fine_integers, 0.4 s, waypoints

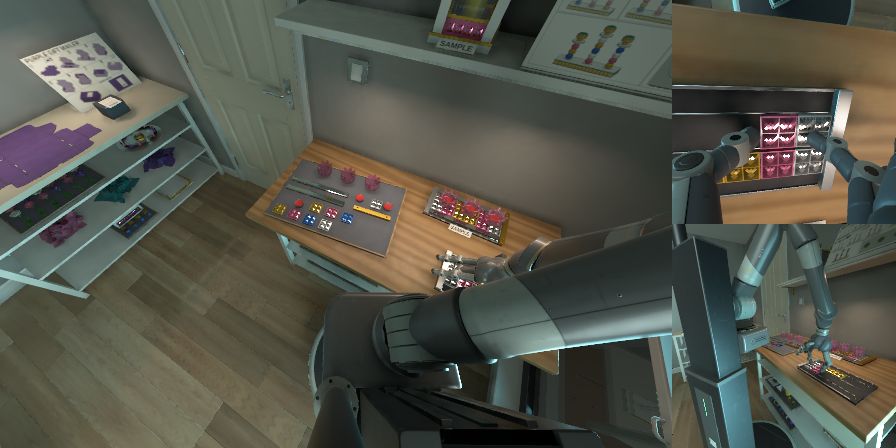R 251 -307 42, 8 15 -99, 47 87 17, 56, tips 0 -41 175, 30 124 157, 0 39 178, -30 124 157. Camera 9 156 825, 53 0 -85, 1 -100 0
25109,-30720,4192,7579,29988,2582,5623,0,-4091,17544,3034,12431,15711,0,3862,17798,-3034,12447,15726

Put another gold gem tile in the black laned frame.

27373,-28167,7540,10506,28947,2317,5758,0,-4085,17548,3034,12388,15743,0,3857,17799,-3034,12442,15739
